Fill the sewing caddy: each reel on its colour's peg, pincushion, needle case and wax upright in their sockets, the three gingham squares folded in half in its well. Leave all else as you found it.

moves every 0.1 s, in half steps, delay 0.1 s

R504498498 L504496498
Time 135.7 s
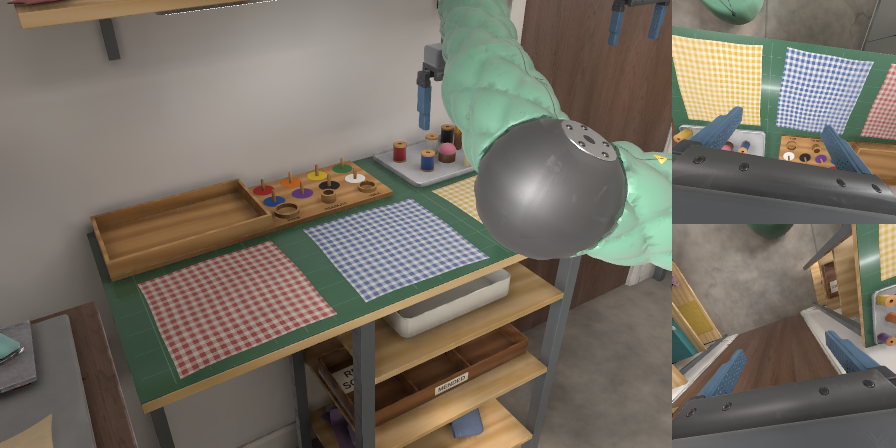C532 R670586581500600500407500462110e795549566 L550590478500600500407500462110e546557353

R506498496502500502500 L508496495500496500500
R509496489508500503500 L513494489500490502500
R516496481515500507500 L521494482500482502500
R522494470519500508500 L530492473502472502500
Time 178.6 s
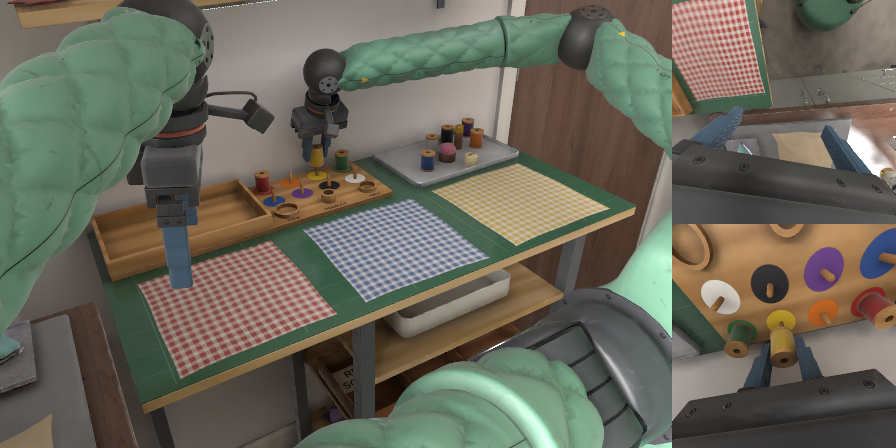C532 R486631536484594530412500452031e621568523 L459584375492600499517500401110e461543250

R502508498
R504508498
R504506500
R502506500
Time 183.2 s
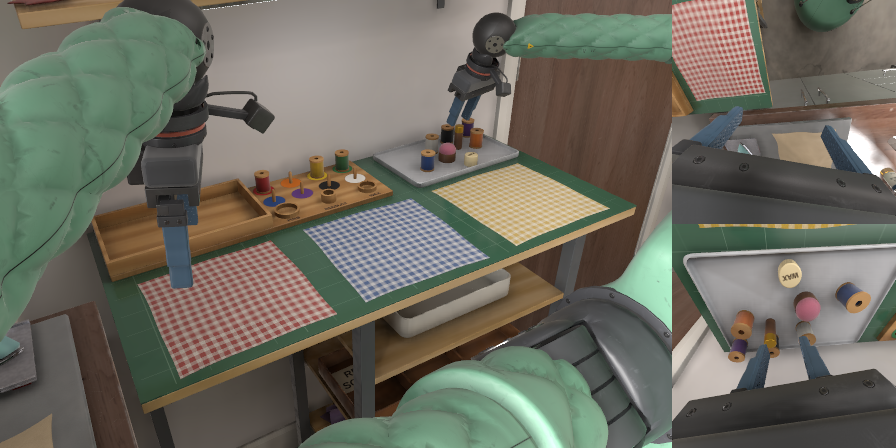C532 R571623564477594525426500433042e706575517 L459584375492600499517500401110e461544250

R551506534500472500500
R536520525500480500500
R521538514500490500500
R510546505
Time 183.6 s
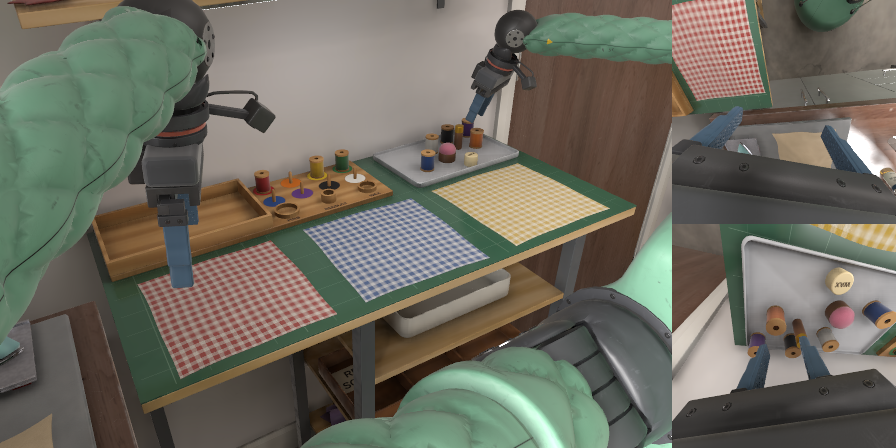C532 R581626571472594520441500419042e714580514 L459584375492600499517500401110e461544250

R504544500
R502538498
R502532498
R502524498
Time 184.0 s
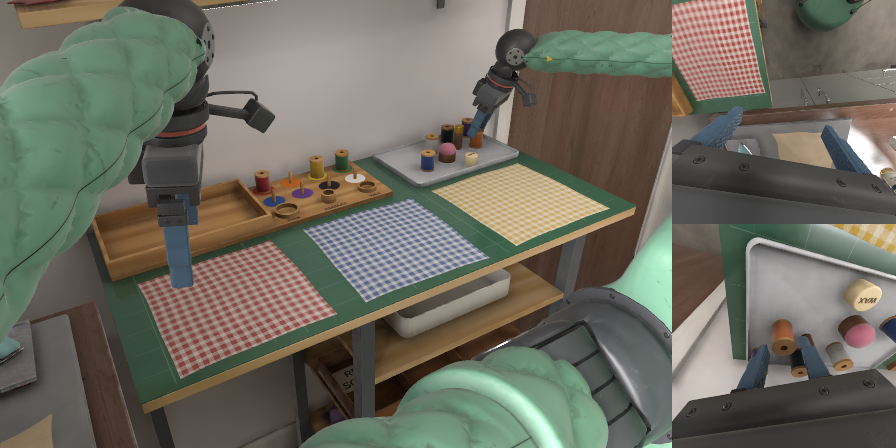C532 R582636572472594520442500418042e715584514 L459584375492600499517500401110e461544250

R502514498
hold
hold
R502498500500500500496
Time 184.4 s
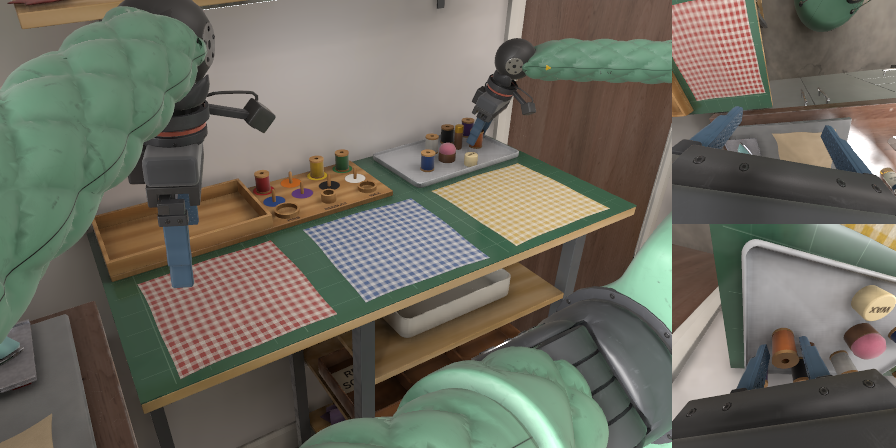C532 R582640572472594520442500418042e715586514 L459584375492600499517500401110e461544250

hold
hold
R500496498500500500496
Re494494502
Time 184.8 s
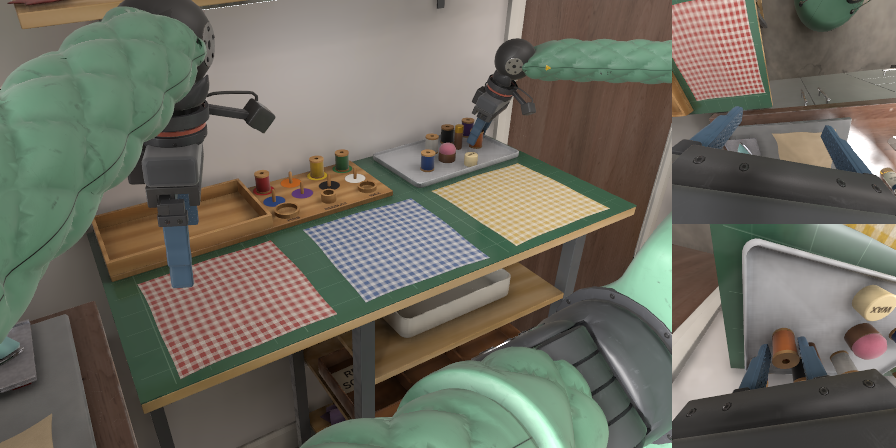C532 R582640572472594520442500418038e715586514 L459584375492600499517500401110e461544250

R502496498502500500496
hold
R502498498500500500496
hold
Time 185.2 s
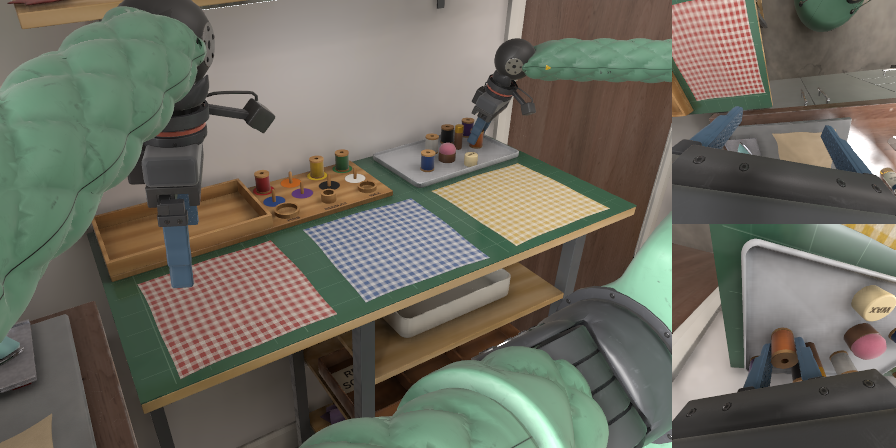C532 R582640572472594520442500418031e715585514 L459584375492600499517500401110e461544250

hold
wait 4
R500498498
hold
hold
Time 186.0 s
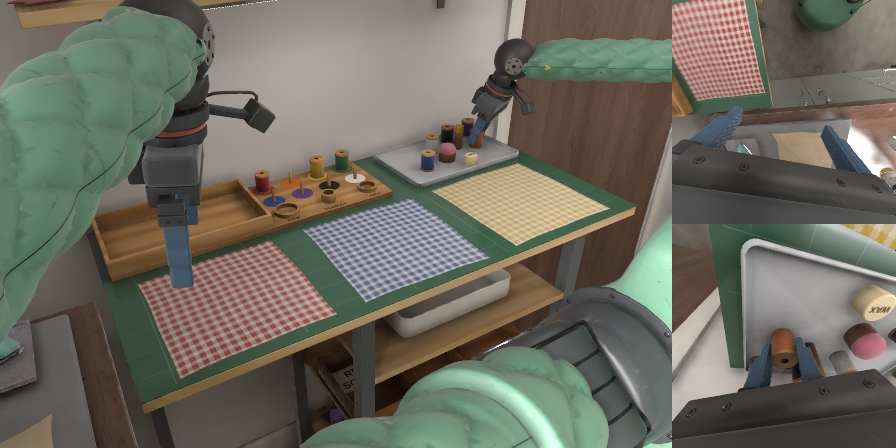C532 R582640572472594520442500418031e715585514 L459584375492600499517500401110e461544250

hold
R502488498
R502474498
R504458496
R503446494
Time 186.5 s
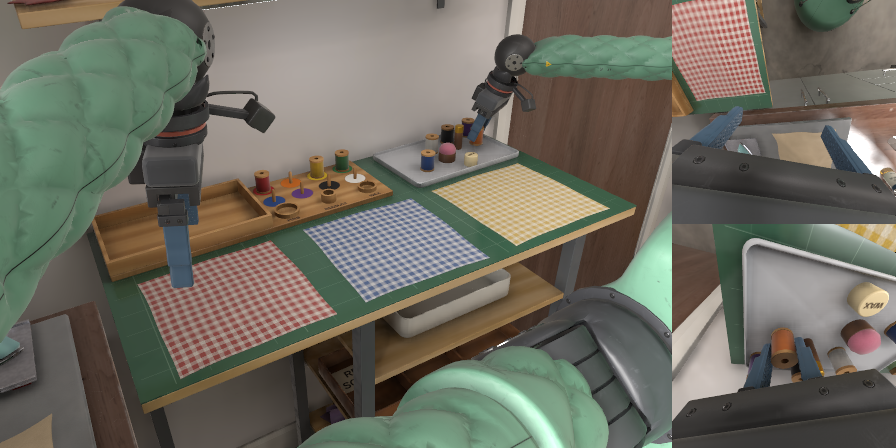C532 R582636572472594520442500418031e715584514 L459584375492600499517500401110e461544250

R499436488
R488434481e482472503
R467452465e471472508
R443474446e457478516
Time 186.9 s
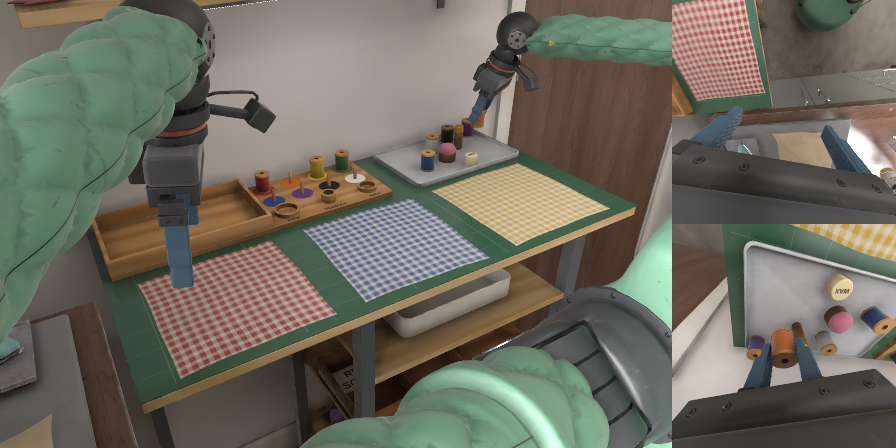C532 R580624569472594520442500418031e714580514 L459584375492600499517500401110e461544250

R427490440e444484523
R421494444500502500500e434484526
R416496451500506500500e424482526
R410496459500510502500e412478525
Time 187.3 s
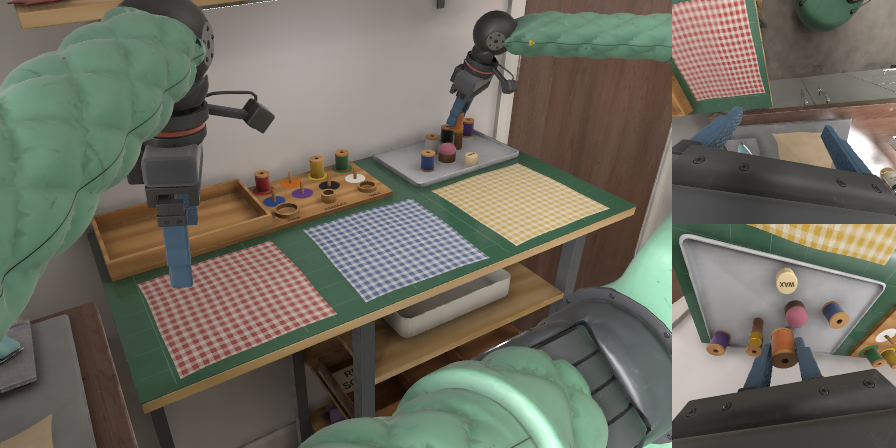C532 R564622557473594520441500419031e704575518 L459584375492600499517500401110e461544250

R409496465500514502500e406478524
R407496466500514502500e401480522
R407498466500512500500e399480518
R409498467500512500500
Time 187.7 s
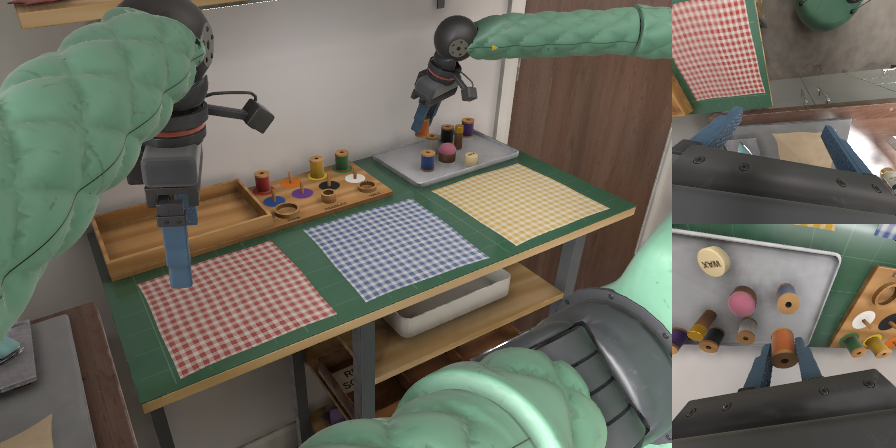C532 R543622550475594523433500425031e685570523 L459584375492600499517500401110e461544250

R411496469500514502500
R409496467500514502500
R409496467500512502500e392484503
R407496466500512500500
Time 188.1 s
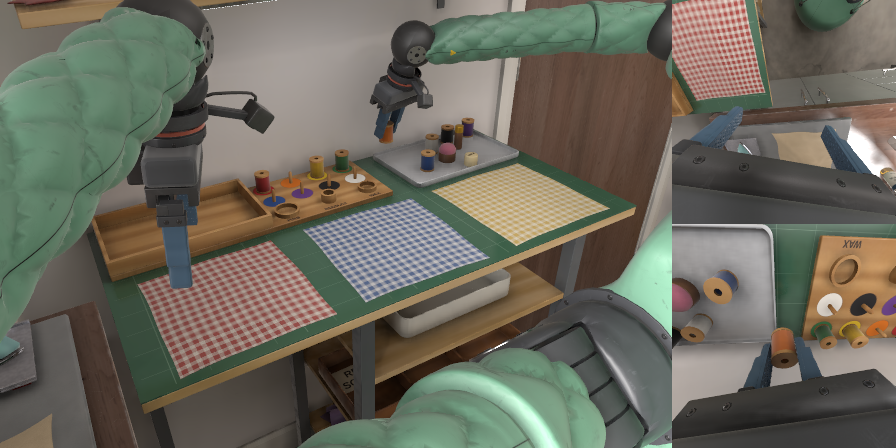C532 R522622543477594525426500433031e664566525 L459584375492600499517500401110e461544250

R409496465500512500500
R407498466500514502500
R409498467502514502500
R411496467502512500500
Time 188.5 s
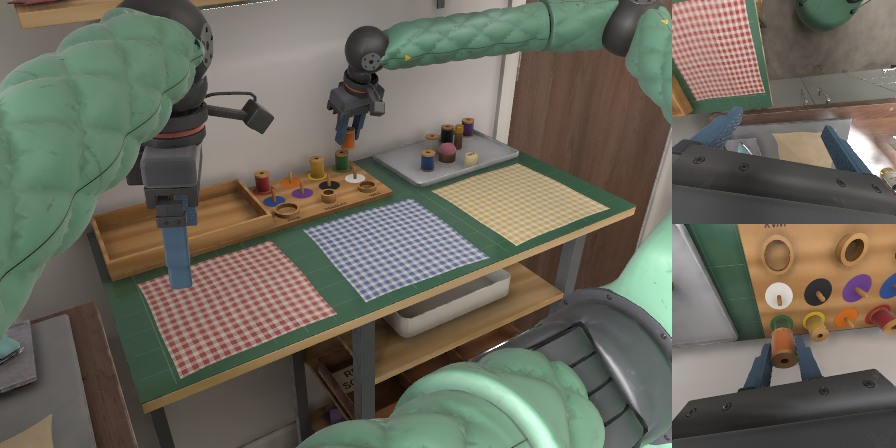C532 R501622536480594527420500440031e642563524 L459584375492600499517500401110e461544250

R409496467500512500500e392496477
R409496467500512502500e387494471
R417496471500512502500e399502472
R434498475500510502500
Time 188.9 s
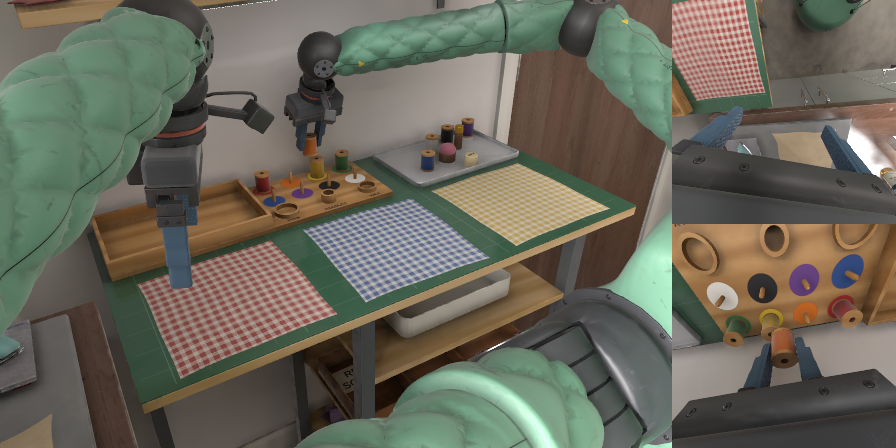C532 R481622530483594529415500448031e619561520 L459584375492600499517500401110e461543250

R458510483500506502500
R479518492
R494520498502502500500
R502516498
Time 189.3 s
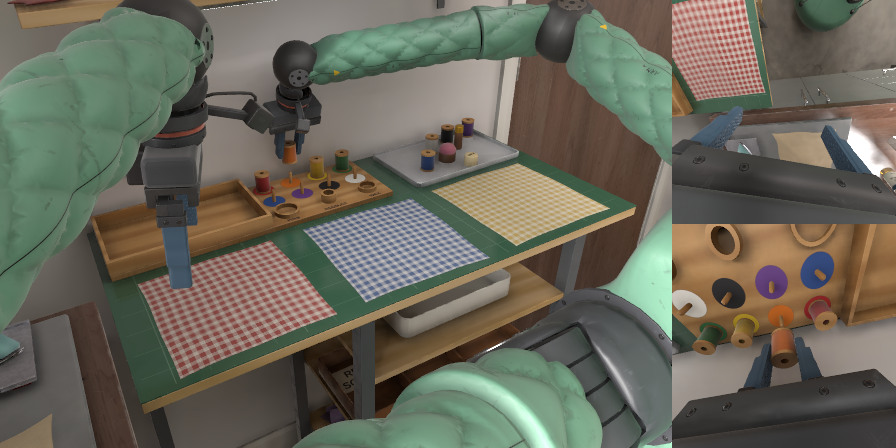C532 R472625527483594530413500452031e608562517 L459584375492600499517500401110e461543250

R502508496
hold
hold
hold
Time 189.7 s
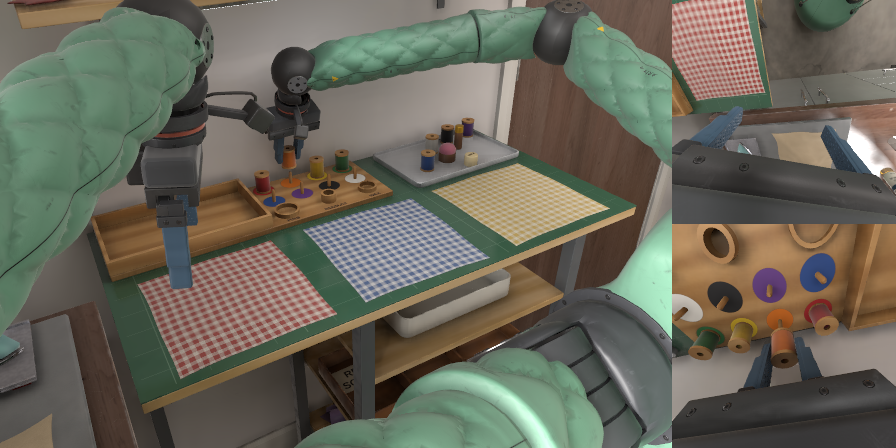C532 R472627527484594530412500452031e607563517 L459584375492600499517500401110e461543250

hold
R504498500
hold
R506498502
hold
R504496500
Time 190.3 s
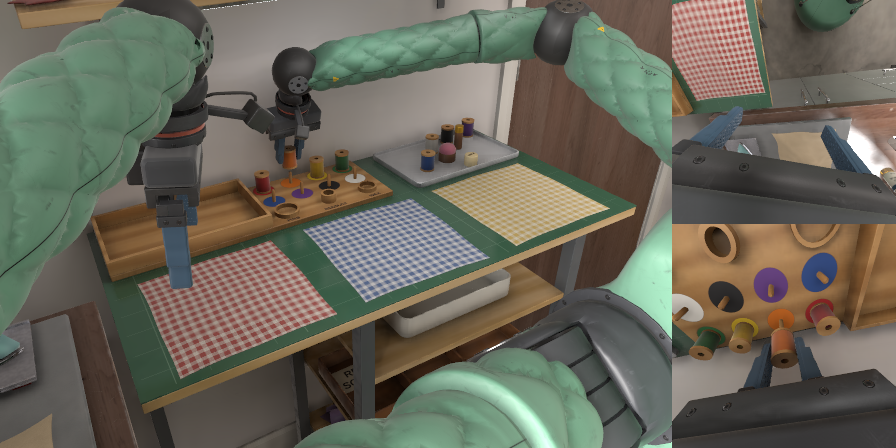C532 R472627527484594530412500452031e607563517 L459584375492600499517500401110e461543250

hold
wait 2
R502500500
R500506502
R500508502
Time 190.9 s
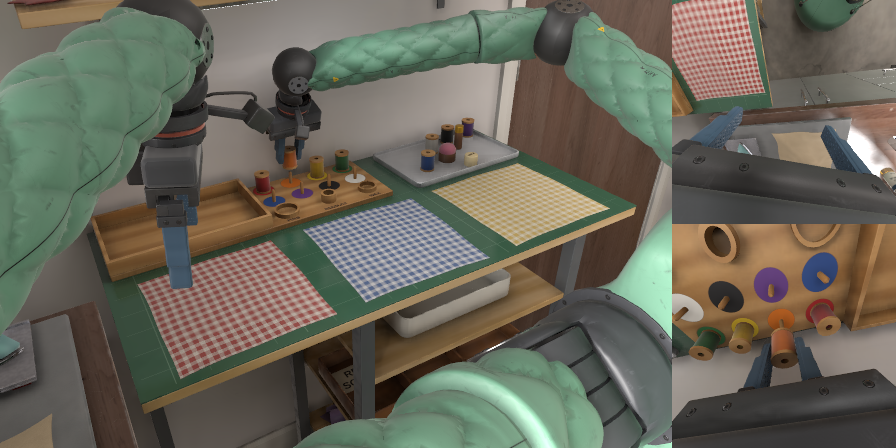C532 R472628527484594530412500452031e607564517 L459584375492600499517500401110e461543250

R502508502
R502506500
R502506500
R504506498
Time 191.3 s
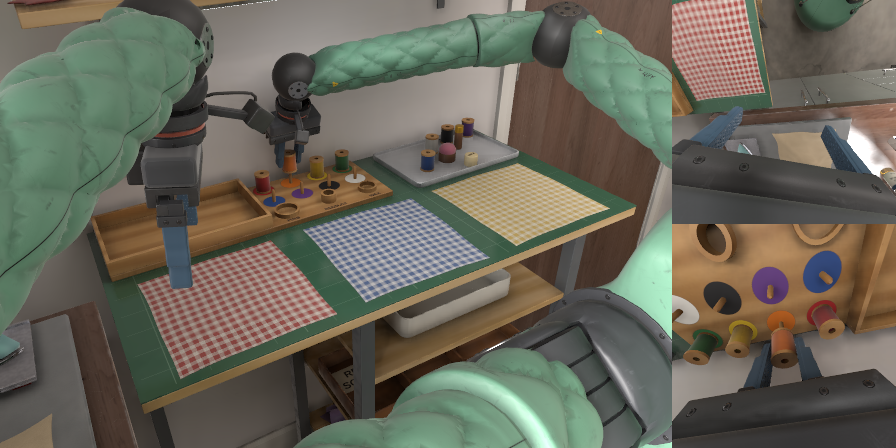C532 R472630527484594530412500452031e607565517 L459584375492600499517500401110e461543250

R504508498
R502506500
R502506500
R502506500
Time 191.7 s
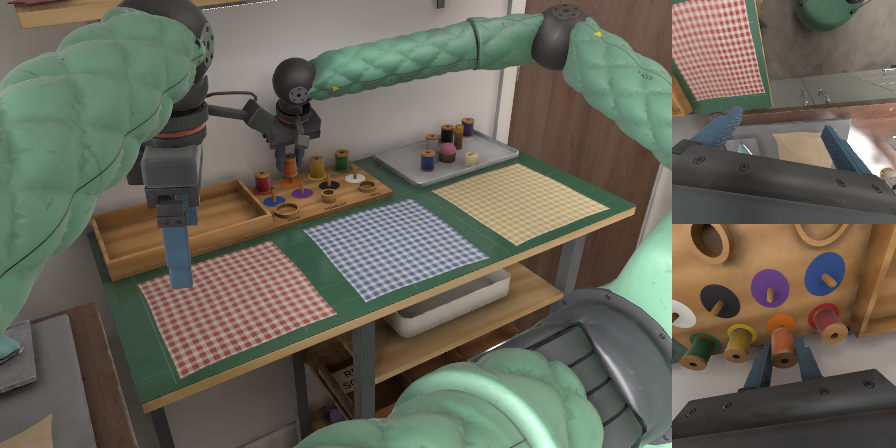C532 R472633527484594530412500452031e607566518 L459584375492600499517500401110e461543250

R504508498
R504508498
R504506500
R502506500
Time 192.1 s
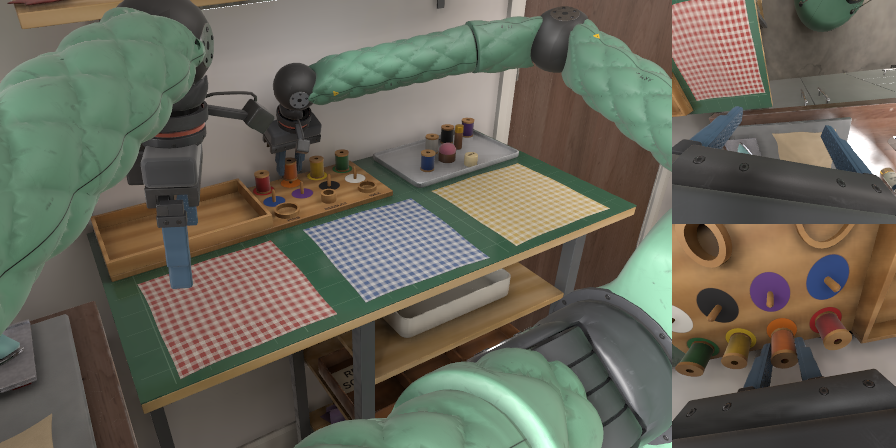C532 R472635527484594530412500452031e607567518 L459584375492600499517500401110e461543250

R502508500
R502508498
R504506498
R504506500
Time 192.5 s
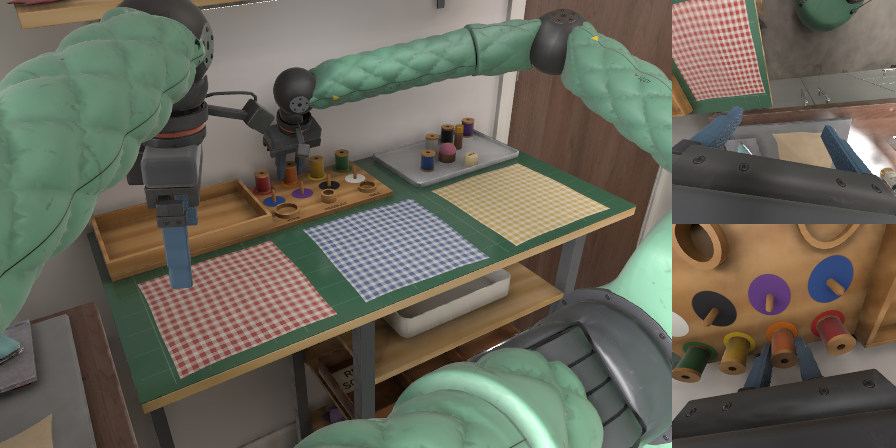C532 R472637527484594530412500452031e606568518 L459584375492600499517500401110e461543250

hold
R504496500
R502496498
hold
hold
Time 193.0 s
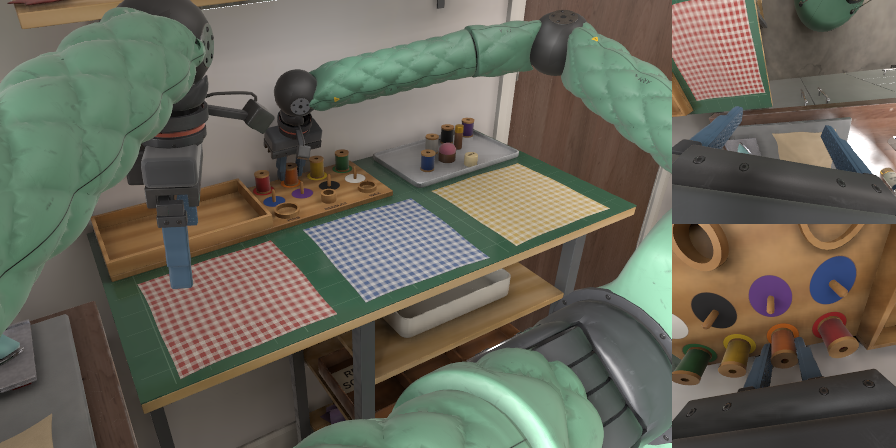C532 R472638527484594530412500452031e606569518 L459584375492600499517500401110e461543250

hold
hold
R502496500500500500511
hold
hold
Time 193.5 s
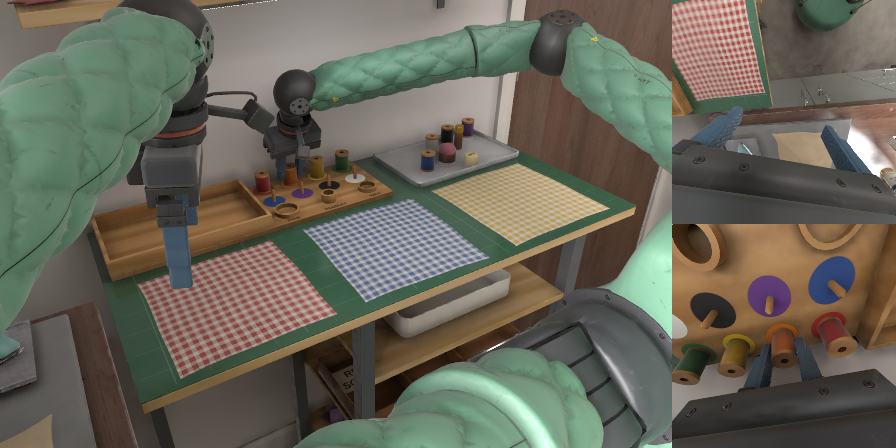C532 R472638527484594530412501452040e606569518 L459584375492600499517500401110e461543250

hold
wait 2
R504484500
R504470500
R504454500
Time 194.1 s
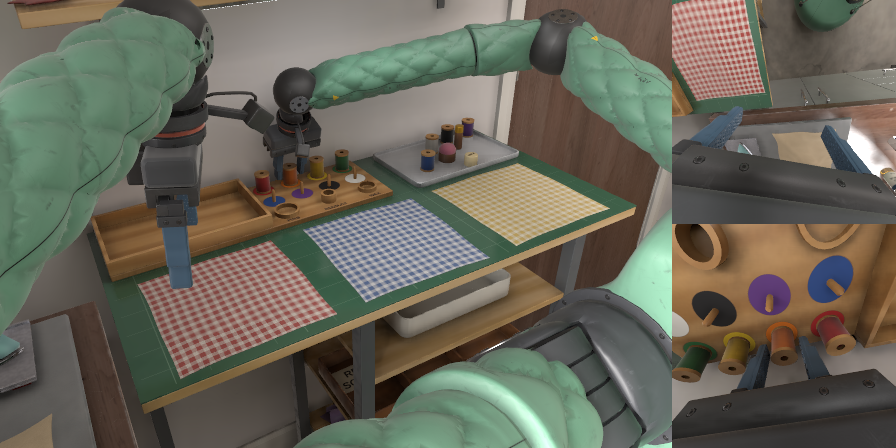C532 R472636527484594530412501452042e606568518 L459584375492600499517500401110e461543250

R510444501
R537448505
R563460513
R588478519
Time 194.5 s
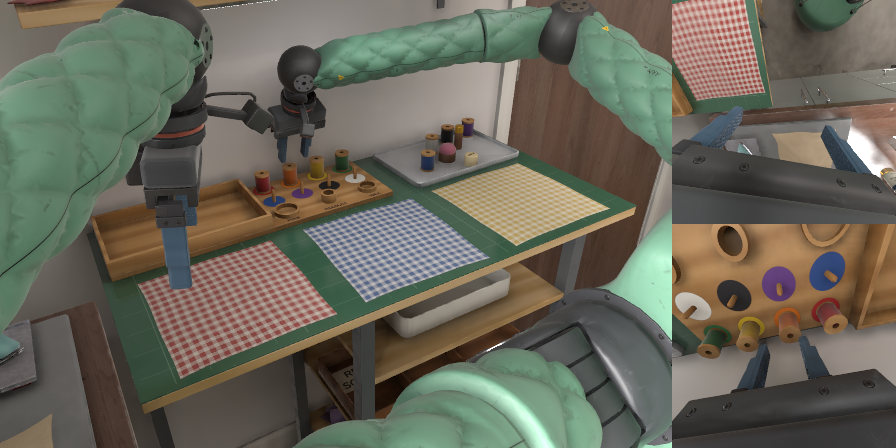C532 R477626528484594530412501452042e610564518 L459584375492600499517500401110e461543250

R598492520
R602498522e586502521
R602498522498500500503e590500517
R602498520
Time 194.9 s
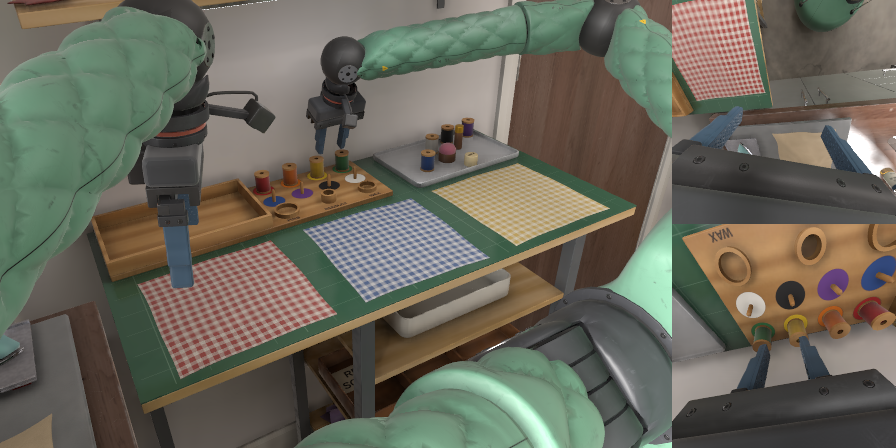C532 R497625533483594530412500452042e630562523 L459584375492600499517500401110e461543250

R602500520
R602498522
R604498522500502500500
R604498522e592508500
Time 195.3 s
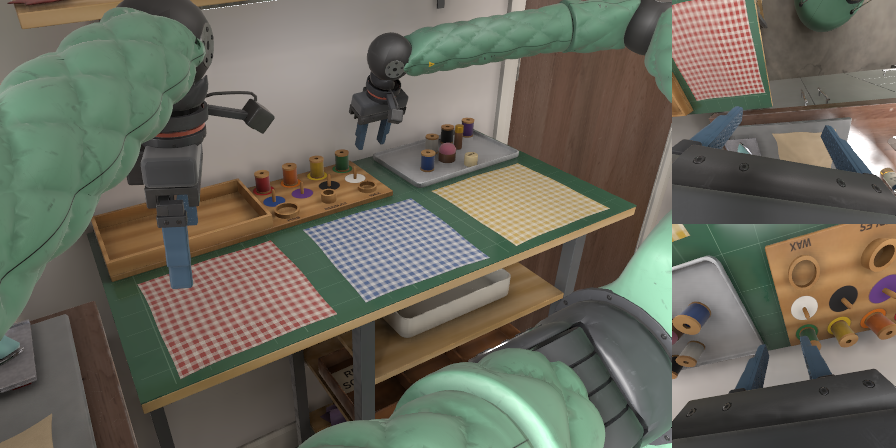C532 R519625537483594530412500452045e652563525 L459584375492600499517500401110e461544250

R602498522e590508497
R594498520e584512495
R588504519e578516494
R567516513
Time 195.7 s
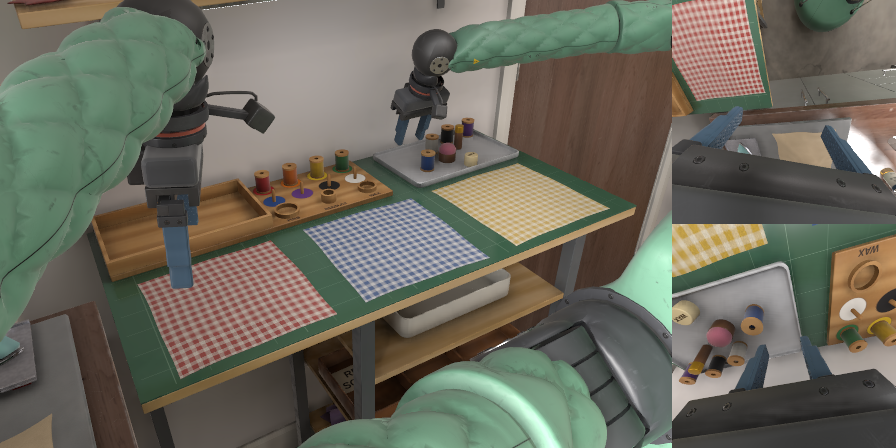C532 R540625541483594530412499452045e674564524 L459584375492600499517500401110e461544250

R545530508
R524540504
R510544501
R504540500
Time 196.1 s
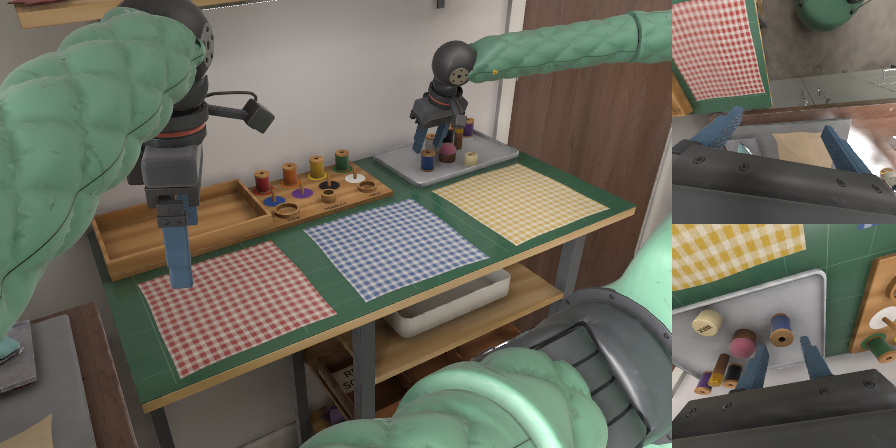C532 R549632543483594530412500452045e683569523 L459584375492600499517500401110e461544250

R502534500
R504522498
R504514498
hold
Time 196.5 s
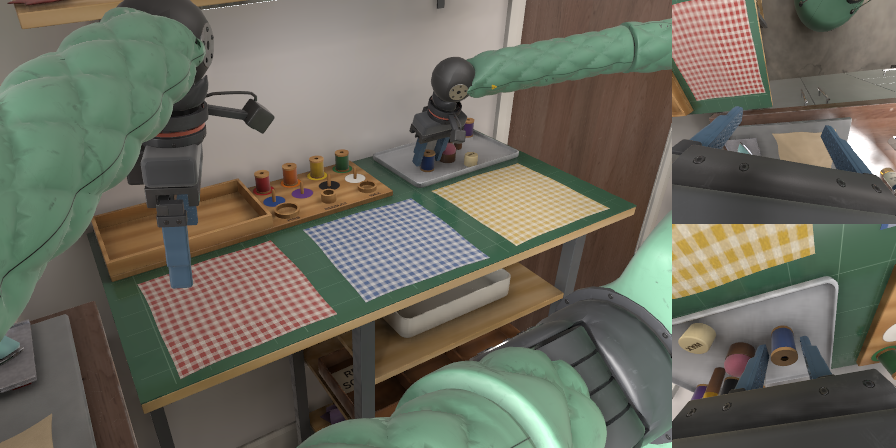C532 R549639543484594530412500452045e683572524 L459584375492600499517500401110e461544250

R502500500
R502498500500500500496
hold
hold
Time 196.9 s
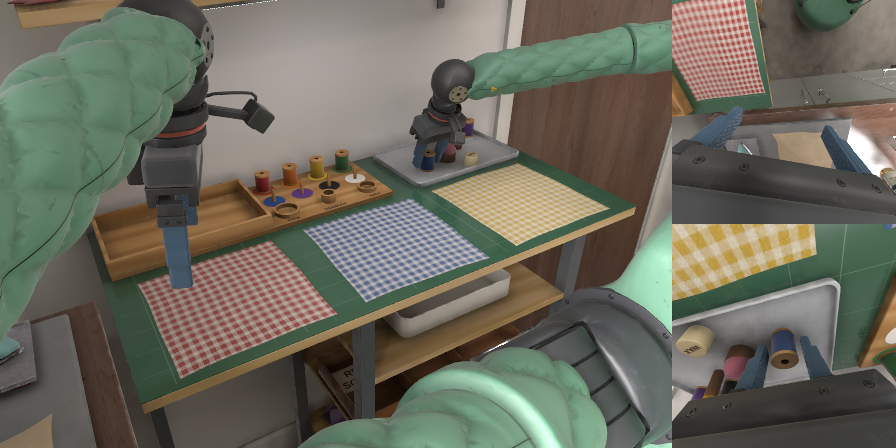C532 R549640543484594530412500452044e683573524 L459584375492600499517500401110e461544250

R502496498500500502496
hold
R504498500500500500496
hold
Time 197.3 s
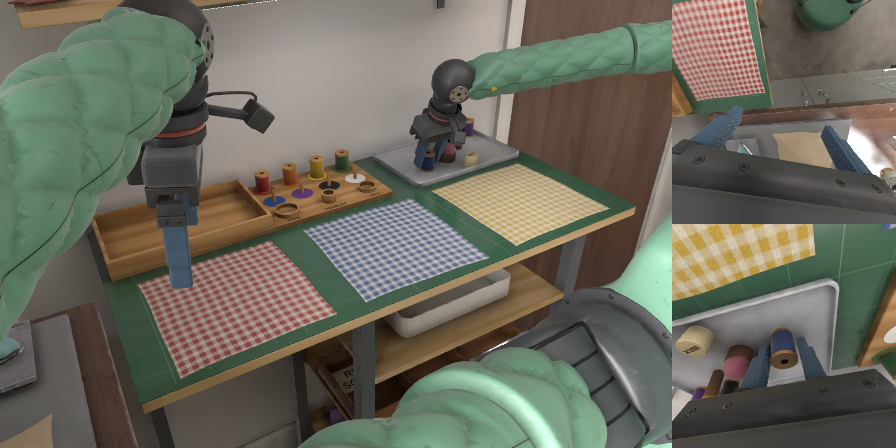C532 R549640543483594530412499452032e683573524 L459584375492600499517500401110e461544250

R502498500500500500496
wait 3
R502498500500500500496
hold
hold
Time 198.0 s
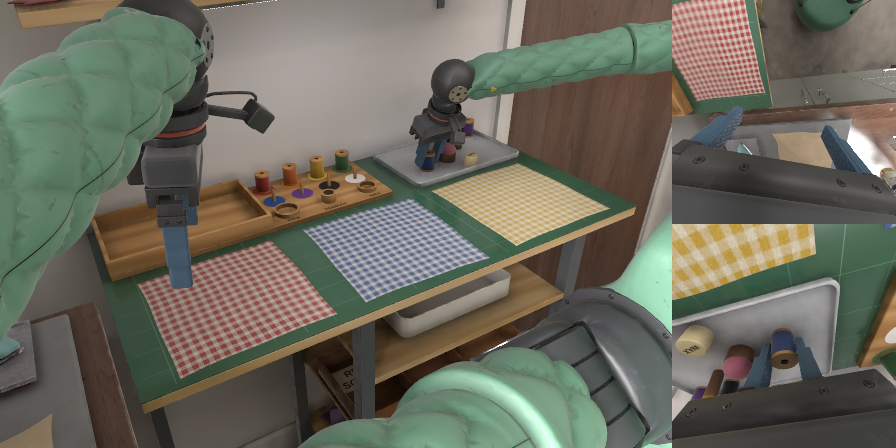C532 R549640543484594530412500452031e683573524 L459584375492600499517500401110e461544250

R504486498e492490499
R504474498
R502458498
R500448498
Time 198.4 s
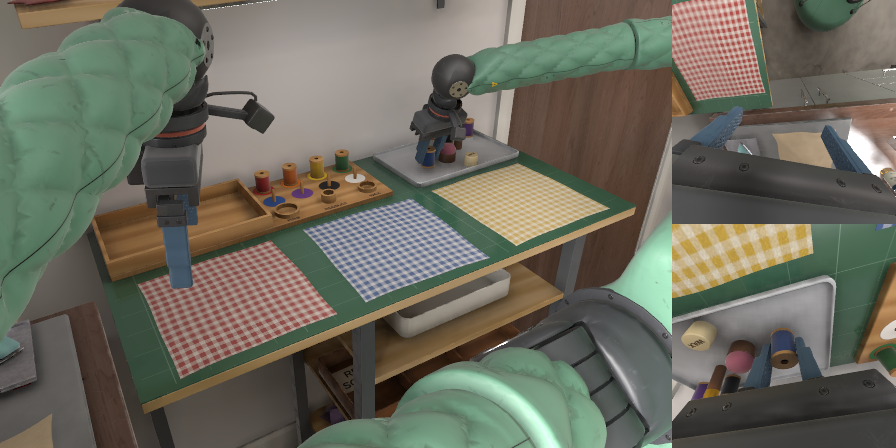C532 R549637543484594530412500452031e683571523 L459584375492600499517500401110e461544250

R492444495
R477446488
R448464476e440476505
R427484466e416480509
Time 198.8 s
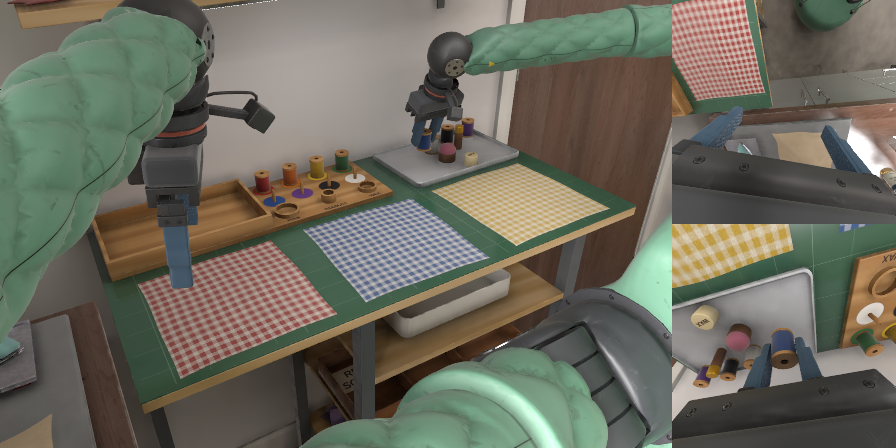C532 R544626541483594530412500452031e681567523 L459584375492600499517500401110e461544250

R412494459e404486510
R410496459e400490506
R414498459e402494502
R412496457e400496500
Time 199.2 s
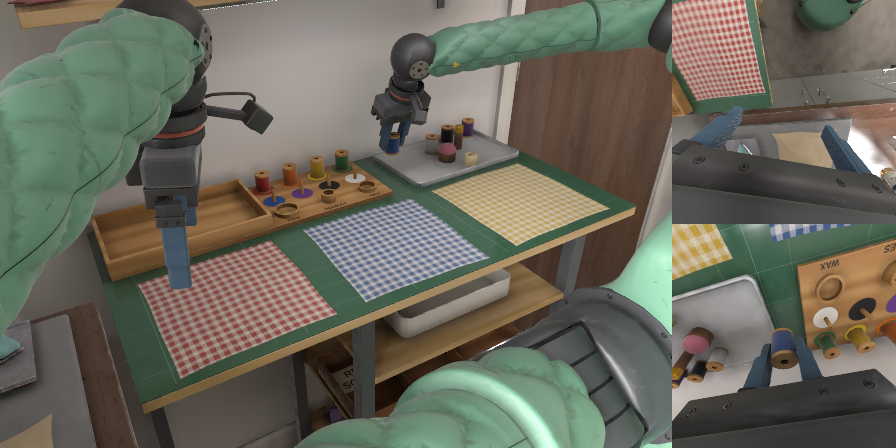C532 R525625533484594530412500453031e663562524 L459584375492600499517500401110e461544250

R412496459e399496496
R412496459e399496492
R410498457
R412496459
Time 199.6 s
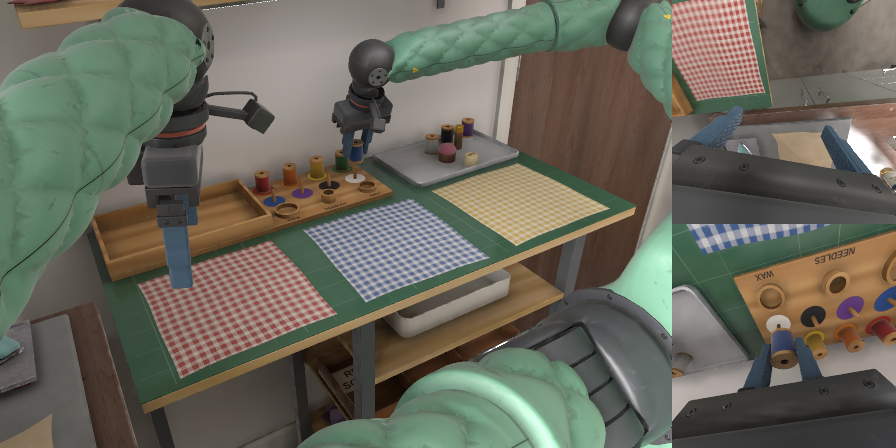C532 R505625524484594530412500453031e642560523 L459584375492600499517500401110e461544250

R412498459
R412496459
R412496457e400504474
R416496459e403504470
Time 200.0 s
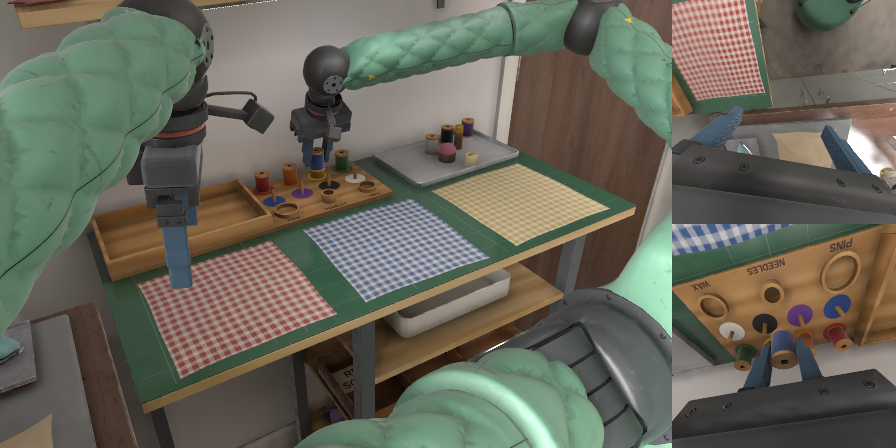C532 R485625516484594530412500453031e621560520 L459584375492600499517500401110e461543250

R421496462e409508469
R433498469e421512472
R450500476500498502500e438514479
R464504481e450512482
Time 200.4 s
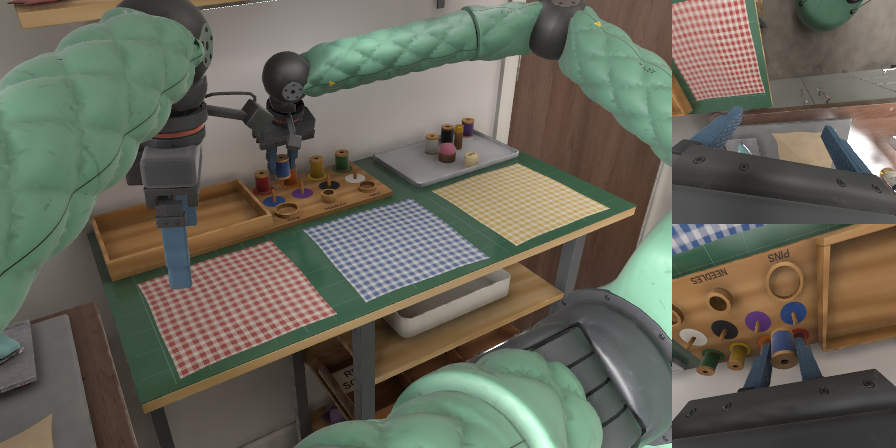C532 R468625509484594530412500452031e603560514 L459584375492600499517500401110e461543250

R483508491e469514491
R498510496
R502506500
hold
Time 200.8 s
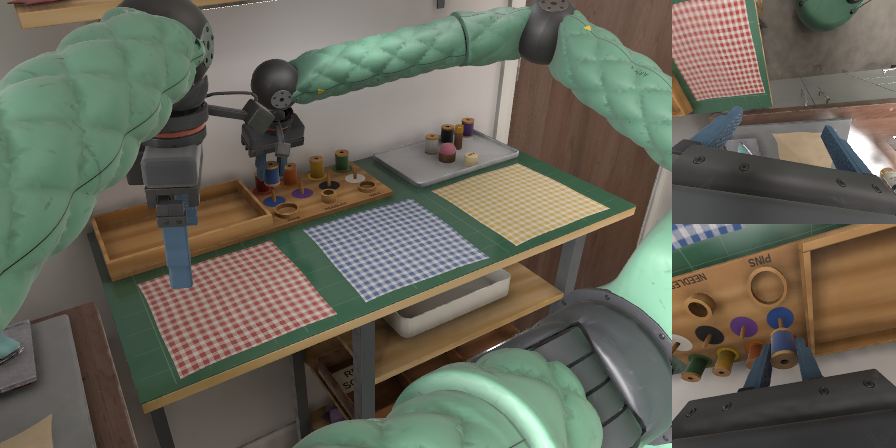C532 R464628507483594530412499452031e598562513 L459584375492600499517500401110e461543250

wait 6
R504496500
hold
hold
hold
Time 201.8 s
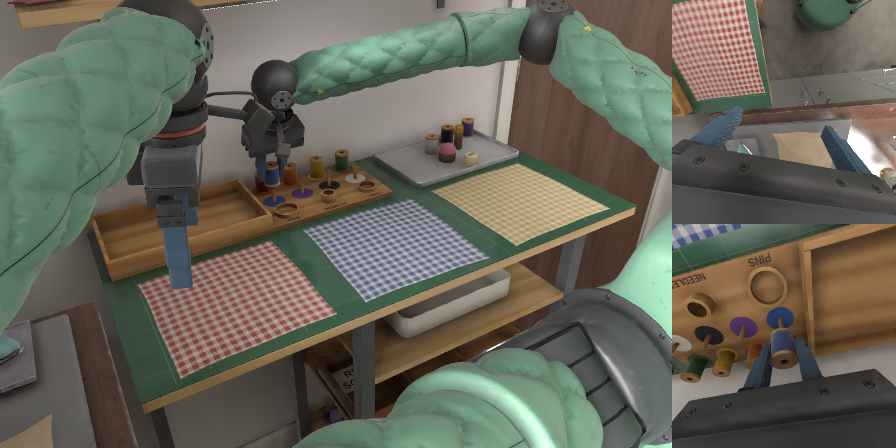C532 R464628507483594530412499452031e598562513 L459584375492600499517500401110e461543250

R504498500
R504502500
R502506500
R502508500
R502508500
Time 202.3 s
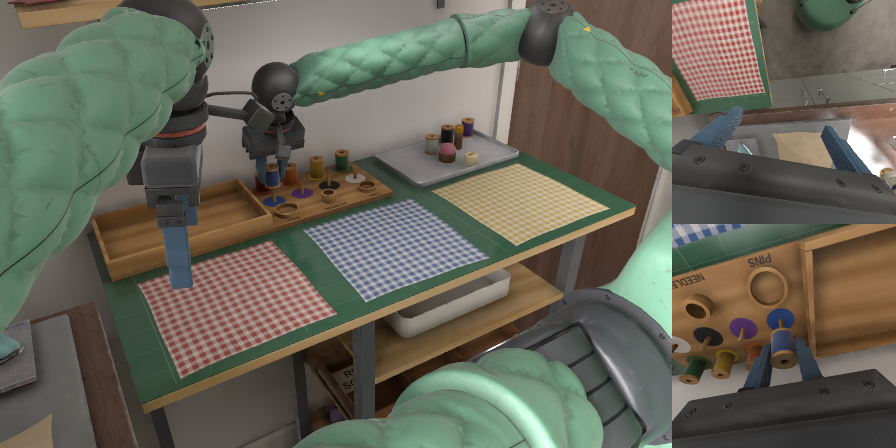C532 R464629507483594530412499452031e598562513 L459584375492600499517500401110e461543250

R504508500
R504508498
R504508498
R502506500
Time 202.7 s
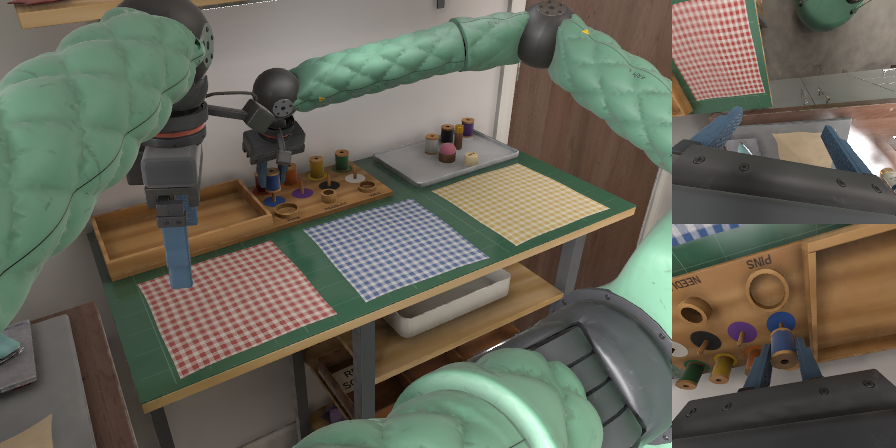C532 R464632507483594530412499452031e598563513 L459584375492600499517500401110e461543250

R502506500
R504508500
R504508498
R502506500
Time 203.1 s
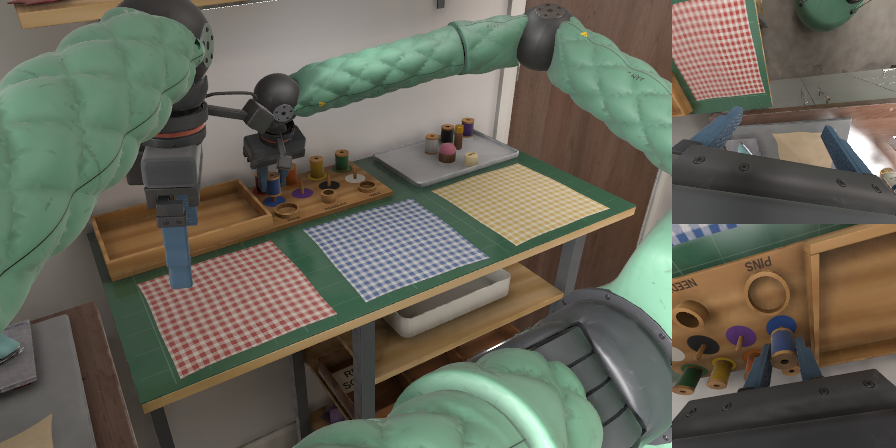C532 R465634507483594530412500452031e598565513 L459584375492600499517500401110e461543250

R502506500
R504506500
R504506500
R502508500
